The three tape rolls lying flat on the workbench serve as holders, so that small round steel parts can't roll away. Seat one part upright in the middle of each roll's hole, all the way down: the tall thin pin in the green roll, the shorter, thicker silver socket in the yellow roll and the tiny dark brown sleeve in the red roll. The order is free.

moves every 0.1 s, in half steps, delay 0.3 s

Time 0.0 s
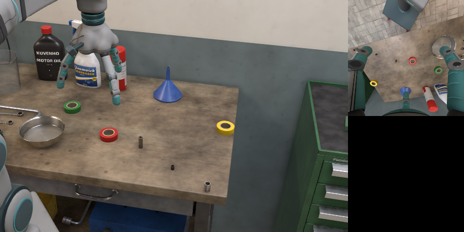C534 R454646509500600500443500582184t500394679i591553679m409553679e414579410

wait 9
R501500501t500501500i499500500m501500500
R508508503t500512500i490494500m510494500
R518516508
R528526516t500510499i491495499m509495499
R537534520t500507499i491495499m509495499
R546544524t500506500i490494500m510494500
R551550527t500506500i490494500m510494500
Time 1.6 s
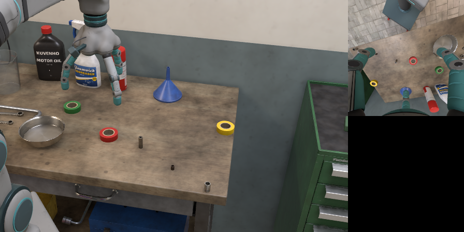C534 R456648510500600500443500582171t500404679i583548680m417548680e414579411

R554552530t500506500i489494500m511494500
R554552530t500507500i490494500m510494500
R551556527t500508500i490494500m510494500
R546562524t500509500i489494500m510494500
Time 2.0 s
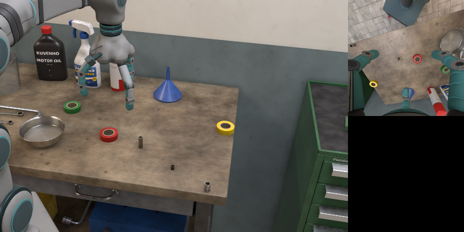C534 R466657515499600500443500582149t500413679i572541679m428541679e417580420

R537564520t500509500i490494500m510494500
R529568517t500509500i490494500m510494500
R519564509t500509500i490494500m510494500
R511558506t500509500i490494500m510494500
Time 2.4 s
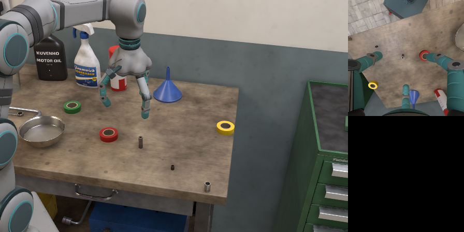C534 R477669521499600499443500582123t500422679i559534679m441534679e422583431

R506548503t500512500i490494500m510494500
R501542499t500512500i490494495m511494495
R500532500t500512500i489494490m511494490
R500526500t500512500i489494484m510494486
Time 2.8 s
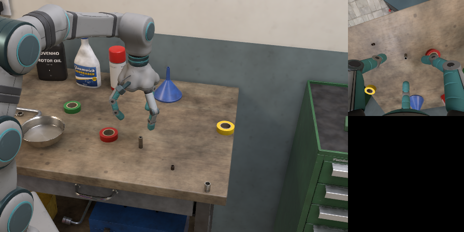C534 R482682523500600500443500582100t500433679i549528679m451528679e426586437

R500524500t500512496i490494487m510494487
R499520499t500512490i491495492m509495492
R500516500t500511486i493496497m508495496
R500512500t500511486i495497499m503498498
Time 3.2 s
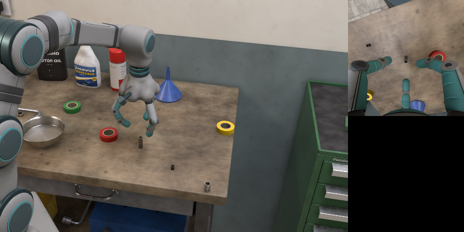C534 R482691524500600500443500582065t500449679i533519669m467519669e426587439

R500510500t500511491m503498499
R500508500t500508496
R500506500t500504501m501500500
R500506500t500498502i493496496m506496496
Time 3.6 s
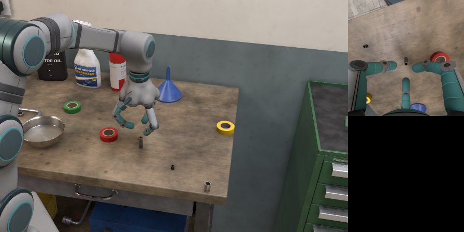C534 R482695523500600500443500582040t500465665i524514661m476514661e427587440

Rt500495501i499500500m501500500
Rt500505497i498499499m502499499
Rt500504498i503502502m497502502
Rt500504499
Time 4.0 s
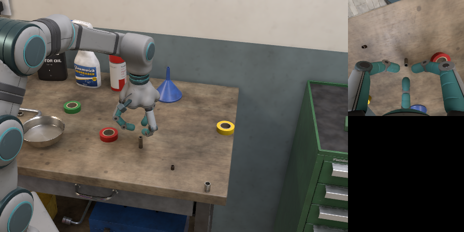C534 R482697524500600500443500582032t500472662i521512660m478512660e427588440

R500502500
R500512500
R500524500i501500500
R500532500
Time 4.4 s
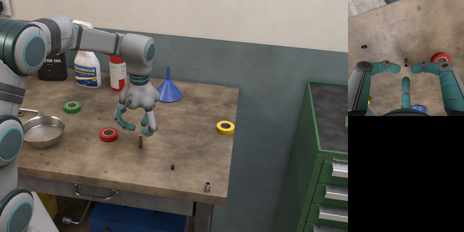C534 R482697524500600500443500582030t500474660i521512660m478512660e427588440

R499536501
R500534500
R500528500
R500520500
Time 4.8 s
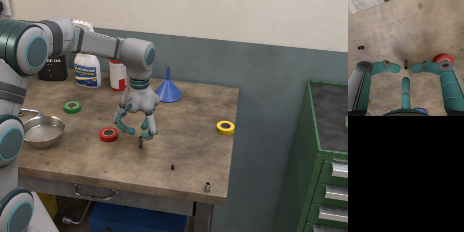C534 R482701524500600500443500582032t500474661i522513661m478513661e428589442

R500514500
R500508500
hold
hold
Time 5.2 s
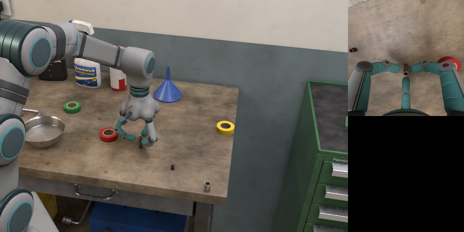C534 R482707524500600500443500582032t500474661i522513661m478513661e429590444

hold
Rt500505500i496498500m504498500
hold
Rt500505500i496498500m504498500
Rt500504500i496498500m504498500
Rt500504500i496498500m504498500
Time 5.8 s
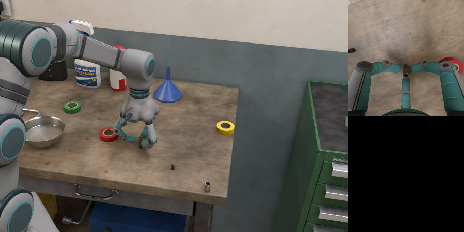C534 R482709524500600500443500582031t500475661i522512661m478513661e429590444

Rt500504500i496498500m504497500
Rt500504500i496497500m504497500
Rt500504500i496497500m504497500
Rt500505500i496497500m504498500
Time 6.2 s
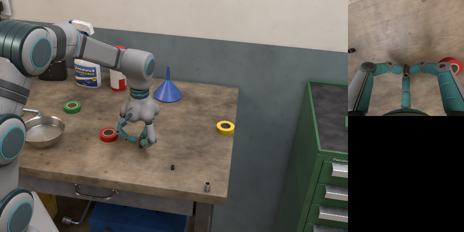C534 R482709524500600500443500582020t500481661i517510661m483510661e429590444

Rt500500499i499500499m501500499
Rt500501498i497498497m503498497
Rt500503497i494497495m506496495
Rt500505497i493496495m507496495
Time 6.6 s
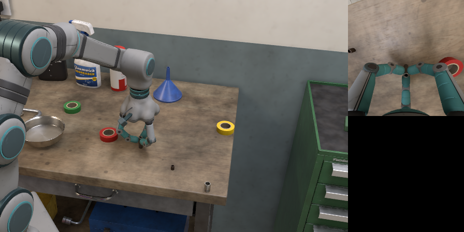C534 R482709524500600500443500582010t500485661i513507662m487508662e429590444

hold
R500488500
R500470500
R496448504
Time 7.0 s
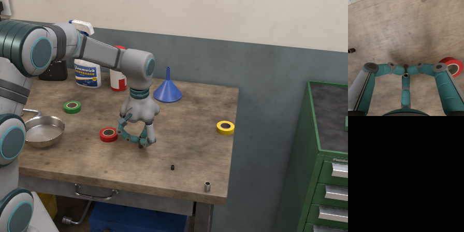C534 R482709524500600500443500582009t500486660i512507660m487507660e429590444

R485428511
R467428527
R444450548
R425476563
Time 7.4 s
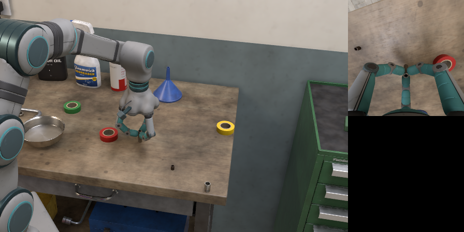C534 R481701524500600500443500582009t500486660i512507660m487507660e428589442

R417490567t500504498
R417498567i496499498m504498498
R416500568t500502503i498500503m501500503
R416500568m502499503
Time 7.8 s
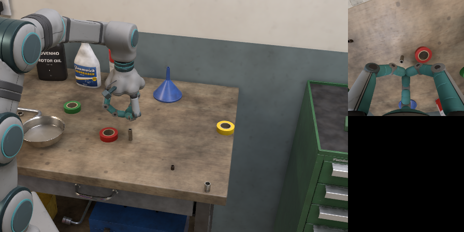C534 R468691535501600500443500582001t500489658i509504658m491505658e424588443

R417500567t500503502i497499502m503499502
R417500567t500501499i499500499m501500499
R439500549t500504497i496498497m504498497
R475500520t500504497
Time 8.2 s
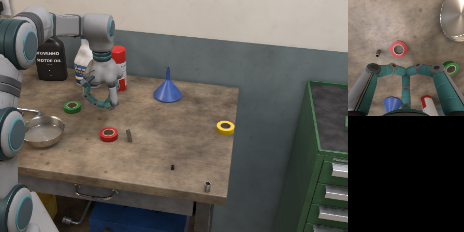C534 R452691548501600499443501582001t500490661i509505661m491505661e420591451

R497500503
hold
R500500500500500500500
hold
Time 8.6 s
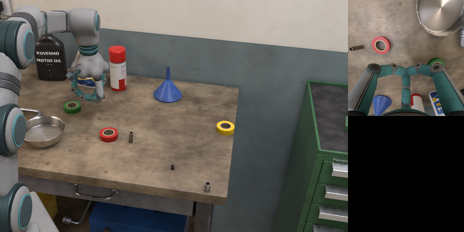C534 R439691559501600499443501582000t500491662i508505661m491505662e416595458

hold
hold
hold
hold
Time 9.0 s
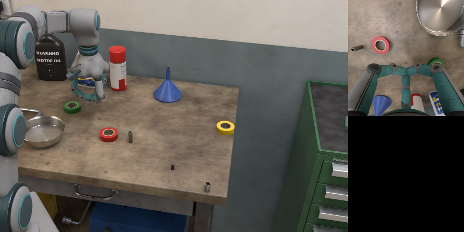C534 R439691559500600500443501582000t500491662i508505661m491506662e416595458

hold
R512498489t500503498
R525498477t500499498i500500498m500499498
R543500464t500490500i507504499m493504499
R556502455t500485500i513508500m487507500
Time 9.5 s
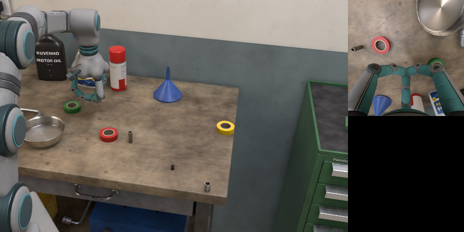C534 R440691558500600500443501582000t500491662i508505661m491506662e416595457

R567500445t500486500i513507500
R571498441i508505501
R574498439m496502500
R572502440
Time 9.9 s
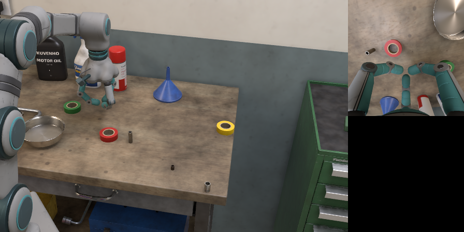C534 R450691550500600500443500582020t500479661i517510660m483510661e419592452

R567510445500500500500
R558518453
R540524467
R522524483
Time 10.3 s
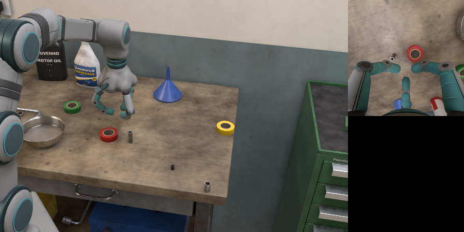C534 R466692537500600500443500582031t500474661i522513661m478513661e422589445

R507518493
R501506499
hold
hold
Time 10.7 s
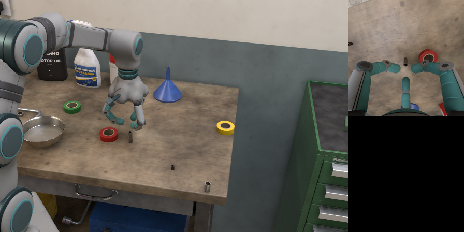C534 R473696531499600500443499582032t500474661i522513661m477513661e425588442

R500512500
R500524500
R500532500
R500532500
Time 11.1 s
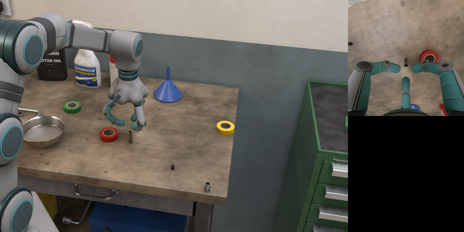C534 R473697531500600500443500582032t500474661i522513661m477513661e425588443

R500532500
R499528499
R500522500
R500516500
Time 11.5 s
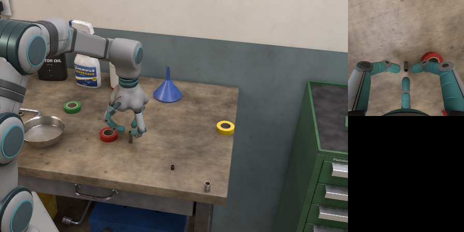C534 R473704531500600500443500582032t500474661i522513661m477513661e426590445

hold
hold
hold
R500500500
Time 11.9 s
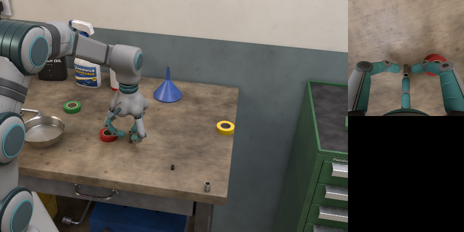C534 R473709531500600500443500582032t500474661i522513661m477513661e426591446

Rt500505500i496497500m505498500
hold
Rt500505500i495497500m505497500
Rt500504500i495497500m505497500
Rt500504500i495497500m504497500
Rt500504500i495497499m505497499
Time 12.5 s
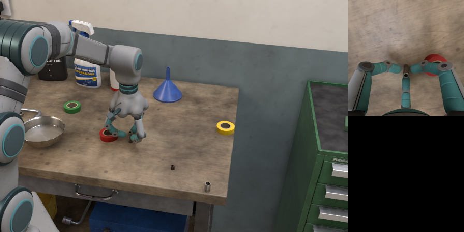C534 R473709531500600500443500582025t500478661i519511661m481512661e426591446

Rt500504500i495497499m505497499
Rt500504500i495497500m505497500
Rt500500499i499500499m501499499
Rt500502498i497498497m503498497
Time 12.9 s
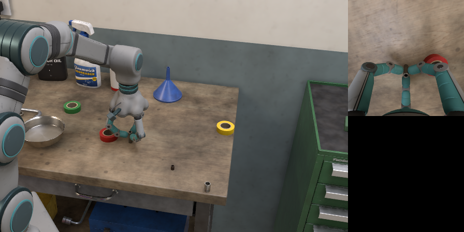C534 R473709531500600500443500582013t500483661i514508661m486508661e426591446

Rt500504496i494497494m506497494
hold
R500496500
R500480500
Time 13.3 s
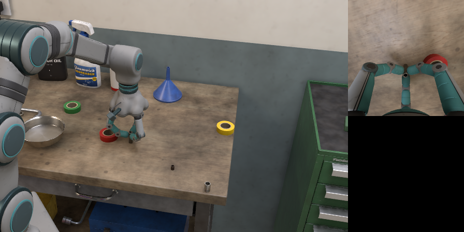C534 R473709531500600500443500582010t500484661i512507661m487507661e426591446

R499458501
R491436508
R478424517
R456438537
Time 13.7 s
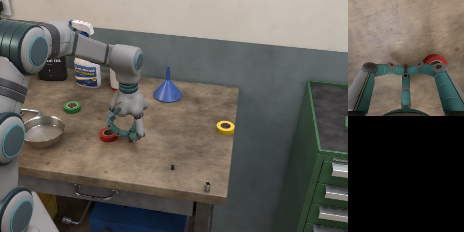C534 R473707530500600500443500582009t500485660i512506660m488507660e426591446

R432462556
R419486565
R414494569
R414502569
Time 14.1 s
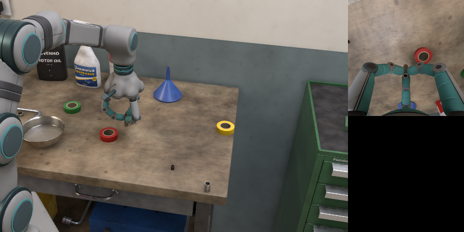C534 R468693535500600501443500582009t500485660i512506660m488507660e423588443

R417500569
R419500568
R416500568
R416500568
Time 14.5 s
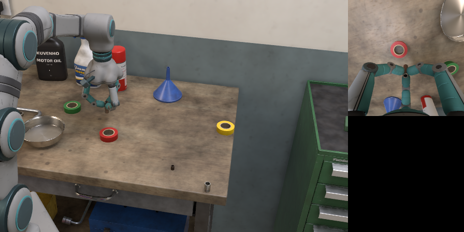C534 R450691550501600500443501582009t500485660i512506660m488507660e419592452

R419502568
R422506565
R429512559
R450520543
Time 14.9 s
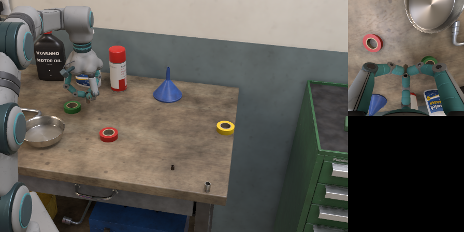C534 R431691565501600499443501582009t500485660i512506660m488507660e413598462

R470526524
R488518511
R497506503
hold
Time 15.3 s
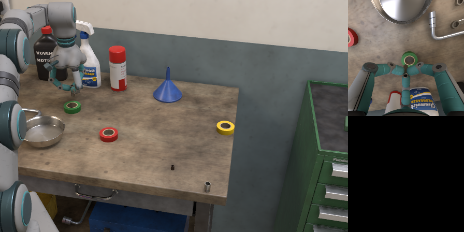C534 R417694578500600499443501582009t500485660i512506660m488507660e408606472

hold
R500512500
R500526500
R499536499
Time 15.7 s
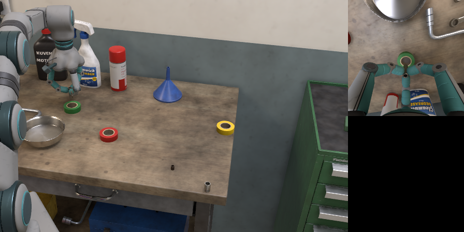C534 R415696579500600500443500582009t500485660i512506660m488507660e407608474

R499536499
R500536500
R500530500
R500522500
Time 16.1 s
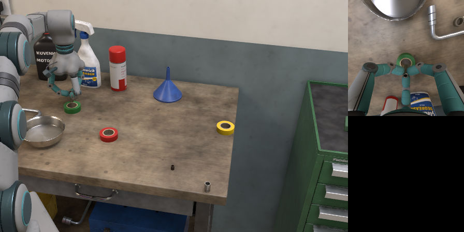C534 R415701579500600500443500582009t500485660i512506660m488507660e407609474

R500516500
hold
hold
hold
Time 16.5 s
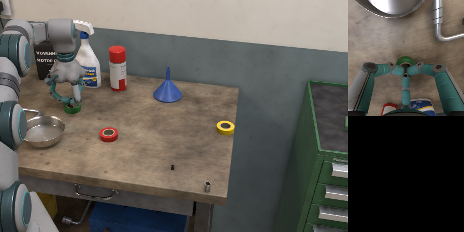C534 R415708579500600500443500582009t500485660i512506660m488507660e407610476

Rt500502499i496498497m504497497
Rt500501500i499499499m501499499
Rt500499500i501501500m499501500
Rt500497500i503502500m497502500
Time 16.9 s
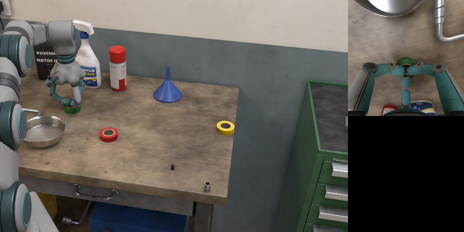C534 R415709579500600500443500582009t500485660i512506660m488507660e407611476

Rt500495500i504502500m496503500
Rt500490500i510506500m491505500
Rt500493500i508505500
Rm495503501
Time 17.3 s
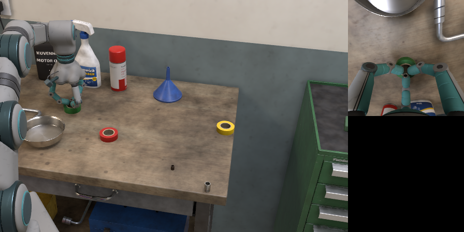C534 R415709579500600500443500582014t500482660i514508660m486508660e407611476

Rt500499501i502501501
hold
R500498500
R500482500
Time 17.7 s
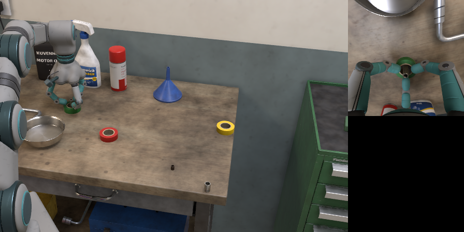C534 R415709579500600500443500582032t500474661i522513661m478513661e407611476

R501462499
R506438495
R515428487
R538436468
R562456447
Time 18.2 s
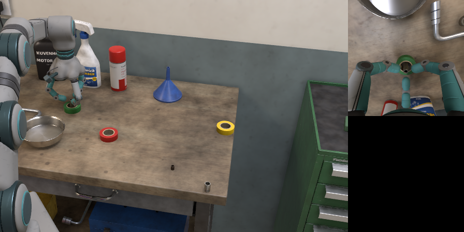C534 R415703579500600500443500582032t500474661i522513661m478513661e407609475

R574478436
R577492433
R577500430499504499500
R577498430500508497500
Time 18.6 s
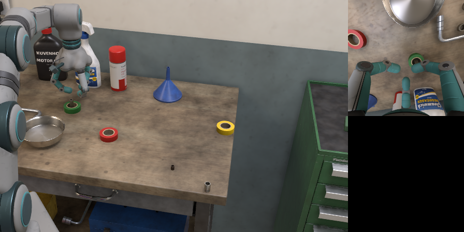C534 R423692572500600501443499582032t500474661i522513661m478513661e411601467

R577500433500510497500
R577500433501508499500
R579500432503508497500
R579498432502508496500
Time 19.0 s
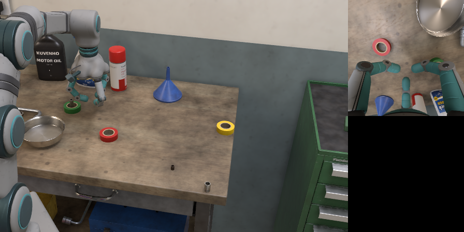C534 R442691555500600501447499584032t500474661i522513661m478513661e416593455

R576500432500508497500
R576500432500510497500
R577498433502510496500
R577498433502508496500
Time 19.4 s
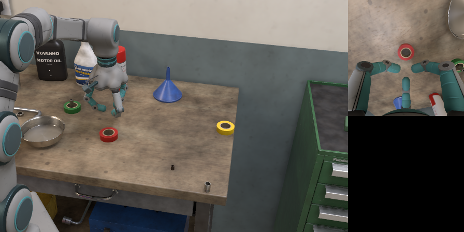C534 R459691540502600504452498588032t500474661i522513661m478513661e420588444

R579500432500508497500
R579500432500508497500
R579500432500508497500
R577500433500508497500
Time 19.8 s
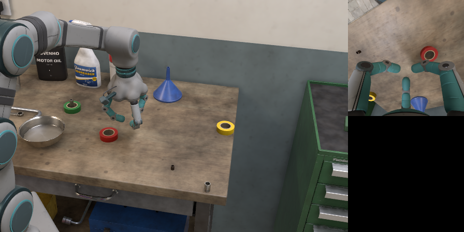C534 R476691525503600505458497591032t500474661i522513661m478513661e422586435

R577498433503510497500
R577500433502510496500
R577500433502508496500
R577498433500508497500
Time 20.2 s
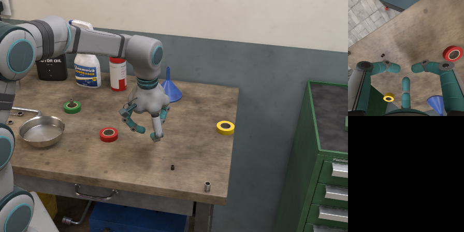C534 R493691510505600506463496593032t500474661i522513661m478513661e425584429

R579498432500508497500
R579500432502508496500
R577500433502508496500
R576504435500506497500
